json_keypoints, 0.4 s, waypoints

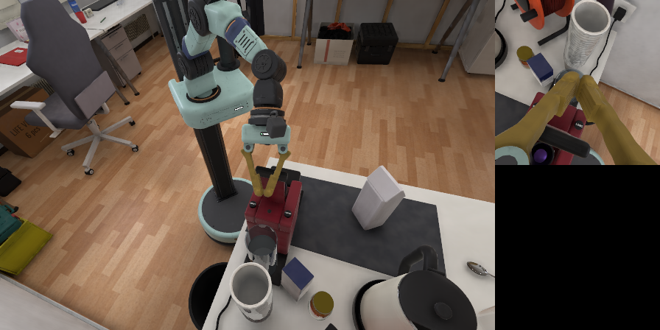R 536 -20 344, 59 -39 -71, -55 -84 0, 0. Camera 768 -126 726, -61 21 -77, 42 90 -9
{"arm": {"points": [465.1, 26.9, 429.2, 541.2, -11.2, 344.1, 530.3, -28.0, 344.2]}}

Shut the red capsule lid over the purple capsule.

{"arm": {"points": [450.2, 40.7, 429.7, 526.5, 2.5, 344.7, 515.5, -14.2, 344.8]}}
